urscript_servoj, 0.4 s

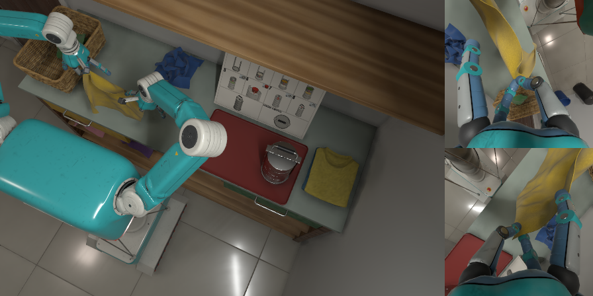R joints 141 61 -118 123 139 -45 64, 355 -95 249, 3 36 -93, 100 -6 1, 0, tips 0 -3 124, 75 0 122, 0 4 127, -76 0 122. L joints 125 55 -80 104 -52 94 -88, 359 118 338, 0 1 -100, -96 -27 0, 0, tips 0 2 122, 79 0 121, 0 -6 123, -75 0 122. Torso joints 380. Base. Camera -44 -583 1330, 31 14 -94, 40 -92 0
servoj([2.4620, 1.0727, -2.0509, 2.1398, 2.4317, -0.7903, 1.1097]) # right
rq_move(255) # right
set_thumb([0.000, -0.003, 0.124]) # right
set_index([0.075, 0.000, 0.122]) # right
set_middle([0.000, 0.004, 0.127]) # right
set_ring([-0.076, 0.000, 0.122]) # right
servoj([2.1851, 0.9646, -1.3997, 1.8213, -0.9028, 1.6446, -1.5344]) # left
rq_move(255) # left
set_thumb([0.000, 0.002, 0.122]) # left
set_index([0.079, 0.000, 0.121]) # left
set_middle([0.000, -0.006, 0.123]) # left
set_ring([-0.075, 0.000, 0.122]) # left
set_torso([0.380])
set_base([0.000, 0.000, 0.0000])

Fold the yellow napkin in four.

servoj([2.5222, 1.0266, -1.9981, 2.0775, 2.4333, -1.0124, 1.1525]) # right
set_thumb([0.000, 0.026, 0.100]) # right
set_middle([0.000, -0.041, 0.086]) # right
set_ring([-0.075, 0.000, 0.122]) # right
servoj([2.1440, 0.9884, -1.3733, 1.9086, -0.9169, 1.6135, -1.6069]) # left
set_thumb([0.000, -0.022, 0.101]) # left
set_index([0.080, 0.000, 0.120]) # left
set_middle([0.000, 0.030, 0.089]) # left
set_ring([-0.076, 0.000, 0.122]) # left
set_torso([0.381])
set_base([0.000, 0.000, -0.0001])
